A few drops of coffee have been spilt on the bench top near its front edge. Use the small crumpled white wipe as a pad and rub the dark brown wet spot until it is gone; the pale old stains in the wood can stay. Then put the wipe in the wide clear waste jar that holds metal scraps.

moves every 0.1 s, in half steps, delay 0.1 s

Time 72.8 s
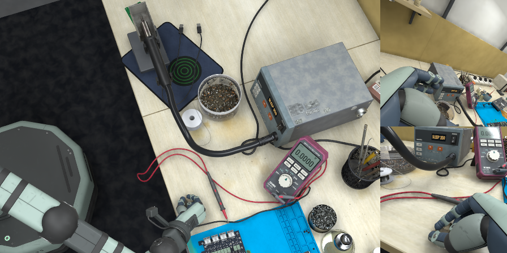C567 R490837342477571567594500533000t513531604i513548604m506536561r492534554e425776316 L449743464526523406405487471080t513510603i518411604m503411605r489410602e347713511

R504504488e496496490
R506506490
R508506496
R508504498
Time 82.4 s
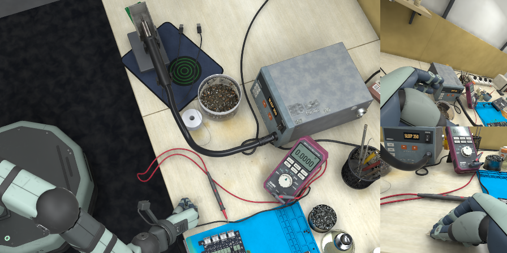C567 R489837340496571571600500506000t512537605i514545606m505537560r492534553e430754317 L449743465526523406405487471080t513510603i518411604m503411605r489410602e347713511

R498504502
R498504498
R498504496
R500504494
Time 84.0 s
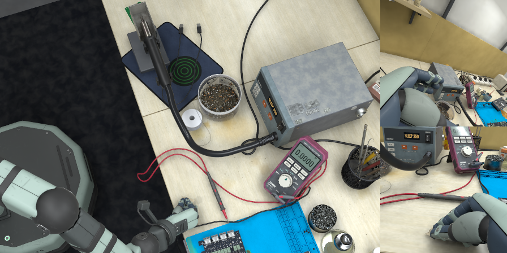C567 R489837340496571571600500506000t512537605i514545606m505537560r492534553e430754317 L449743464526523406405487471080t513510603i518411604m503411605r489410602e347713511

R512476510502500500500
R520470518506500500500
R528472526508500500500
R532478528506500500500
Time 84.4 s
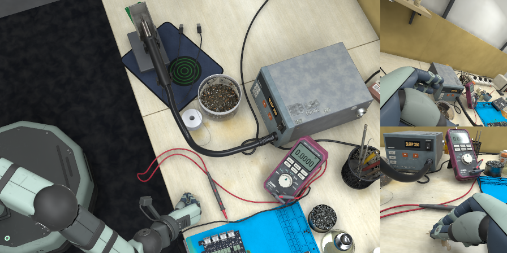C567 R492831343496569573600500506000t512537605i514545606m505537560r492534553e431751317 L449743464526523406405487471080t513510603i518411604m503411605r489410602e347713511

R522490520504500502500
hold
R502504500500500500500
R502504500
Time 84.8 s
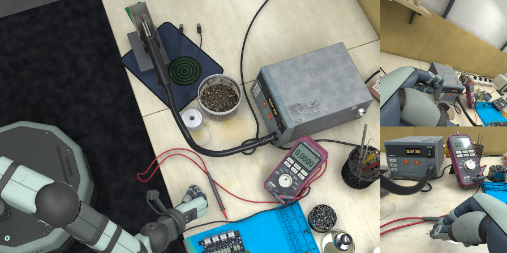C567 R495828346496567574600500506000t512537605i514545606m505537560r492534553e431750318 L449743465526523406405487471080t513510603i518411604m503411605r489410602e347713511

hold
R500506498
R488516486498500500500
R476526472496500500500
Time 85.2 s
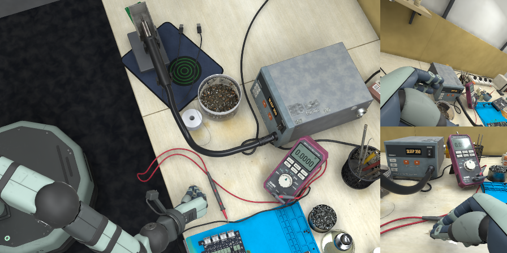C567 R494829346496567574600500506000t512537605i514545606m505537560r492534553e431750318 L449743465526523406405487471080t513510603i518411604m503411605r489410602e347713511

R472532470494500500500
R476534474492500500500
R486530484
R494524492
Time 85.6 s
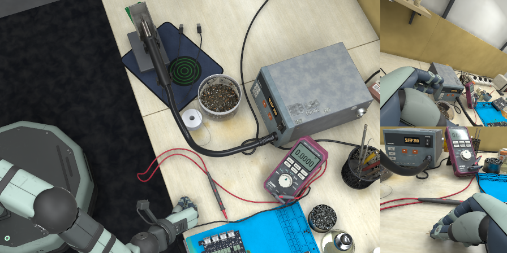C567 R488835339496570571600500506000t512537605i514545606m505537560r492534553e430752316 L449743464526523406405487471080t513510603i518411604m503411605r489410602e347713511

R500516498
hold
hold
hold
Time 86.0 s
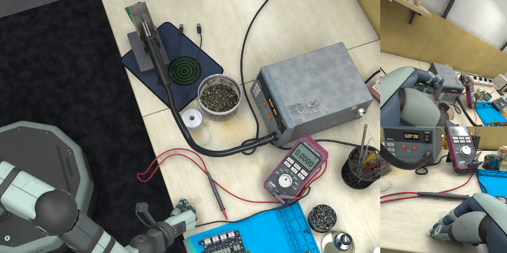C567 R488837339496570571600500506000t512537605i514545606m505537560r492534553e430754316 L449743464526523406405487471080t513510603i518411604m503411605r489410602e347713511

R500504500t501504499i501497499r500500501
R498504500t501498500i500501500m500500501
R496504500t500490500i499507500r500500502
R494502500t500490499i498509500m500500502
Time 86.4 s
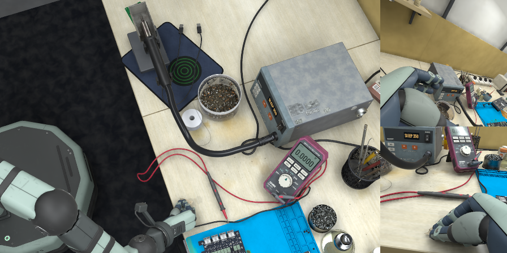C567 R487837339496571571600500506000t512534606i514545606m505537561r492534554e430754316 L449743464526523406405487471080t513510603i518411604m503411605r489410602e347713511

R496502500
R498502500
Ri500503499
R500504502
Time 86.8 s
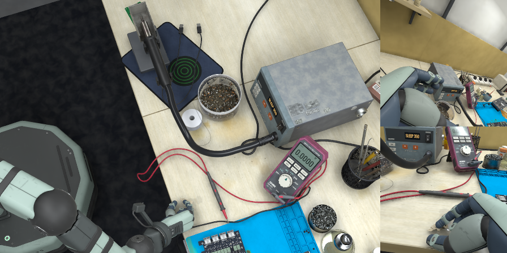C567 R486837339496571571600500506006t512526605i513553606m506537562r492534556e430753315 L449743464526523406405487471080t513510603i518411604m503411605r489410602e347713511

hold
hold
R504502500
R502500500
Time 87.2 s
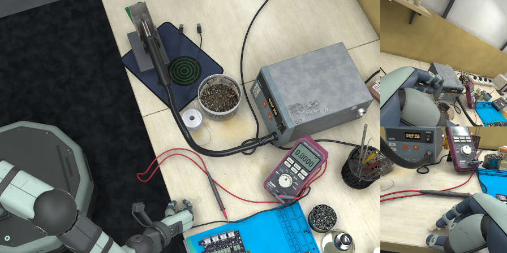C567 R486837339496570571600500506007t512526605i513553605m506537562r492534556e430753315 L449743464526523406405487471080t513510603i518411604m503411605r489410602e347713511

hold
hold
hold
hold
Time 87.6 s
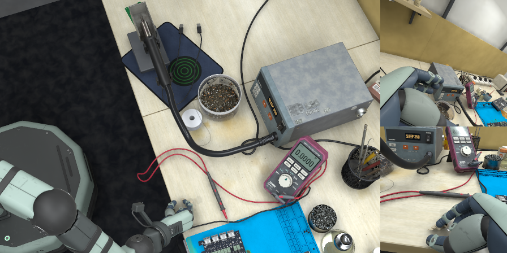C567 R486837339496570571600500506007t512526605i513554605m506537562r492534556e430752315 L449743464526523406405487471080t513510603i518411604m503411605r489410602e347713511

hold
hold
hold
hold
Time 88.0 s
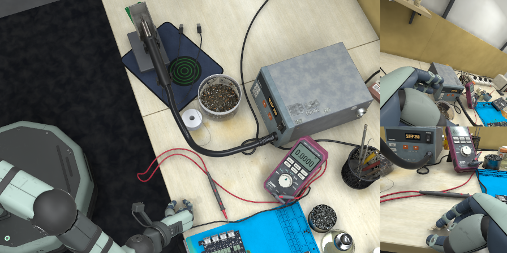C567 R486837339496570571600500506007t512526605i513554605m506537562r492534556e430752315 L449743464526523406405487471080t513510603i518411604m503411605r489410602e347713511

hold
hold
hold
hold
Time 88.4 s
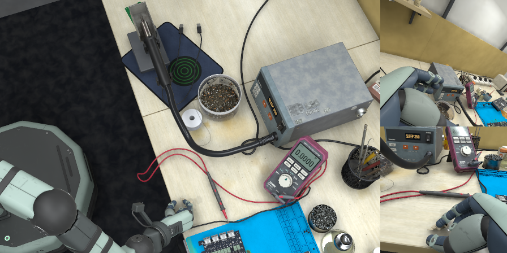C567 R486837339496570571600500506007t512526605i513554605m506537562r492534556e430752315 L449743464526523406405487471080t513510603i518411604m503411605r489410602e347713511

hold
hold
hold
hold
